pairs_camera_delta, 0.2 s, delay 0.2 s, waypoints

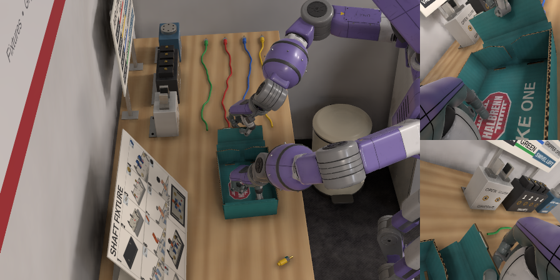R 95 -22 2079, 6 73 69, -69 -47 56, 0, tips 21 42 105, 18 60 107, 6 45 63, -10 43 56. L 107 155 1993, 6 73 68, 70 46 -55, 47, tips 14 -5 124, 15 -90 124, 6 -43 75, -9 -40 66. Base. Camera 1498, -6 -73 -68

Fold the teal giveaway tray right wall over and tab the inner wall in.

R: position x=+0 y=+9 z=-27 rotation rx=+0.0 ry=-0.1 rz=-0.3 thumb thumb_x=-1 thumb_y=+14 thumb_z=-10 index index_x=+4 index_y=-17 index_z=-11 middle middle_x=+0 middle_y=+0 middle_z=+0 ring ring_x=+0 ring_y=-1 ring_z=+1 | L: position x=+2 y=+15 z=+8 rotation rx=+0.2 ry=+0.1 rz=+0.1 grip=-15 thumb thumb_x=+1 thumb_y=-8 thumb_z=+0 index index_x=+1 index_y=+5 index_z=+1 middle middle_x=+0 middle_y=+0 middle_z=+0 ring ring_x=+0 ring_y=+0 ring_z=+0 | base forward=+0 left=+0 turn_left=+0.0
